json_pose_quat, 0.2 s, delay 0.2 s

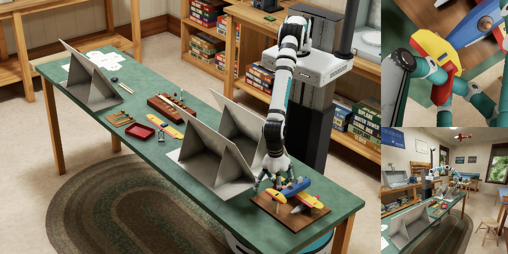R 625 354 151, -10 9 -99, 17 98 7, 3, tips 0 -8 133, 89 -29 146, 6 7 133, -6 8 132, -89 -29 145. Base. Camera 1987 1210 1395, -61 -59 -53, -70 72 0
{"arm": {"position": [0.625, 0.354, 0.151], "rotation": [0.055, -0.081, -0.994, -0.041], "gripper": 0.003, "thumb": [0.000, -0.008, 0.133], "index": [0.089, -0.029, 0.146], "middle": [0.006, 0.007, 0.133], "ring": [-0.006, 0.008, 0.132], "little": [-0.089, -0.029, 0.145]}, "base": [0.000, 0.000, 0.000]}

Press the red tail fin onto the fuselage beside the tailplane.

{"arm": {"position": [0.625, 0.353, 0.138], "rotation": [0.054, -0.082, -0.994, -0.042], "gripper": 0.000, "thumb": [0.000, 0.000, 0.126], "middle": [0.003, -0.003, 0.125], "ring": [0.000, 0.001, 0.125]}}
